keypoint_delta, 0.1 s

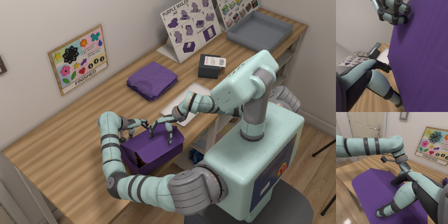R -28 1016 807, -18 84 -51, -88 9 47, 72, tips 13 -3 105, 18 81 105, 4 81 105. L -126 1114 910, 16 98 8, -75 17 -64, 81, tips 12 10 103, 18 -88 105, 4 -89 105. Base. Camera 1974, 0 73 68, 100 0 0

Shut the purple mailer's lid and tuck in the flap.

R516504488465519528487492515t500505500i500495500m500495500 L504499499500500500500499500t500500500i500499500m500500500
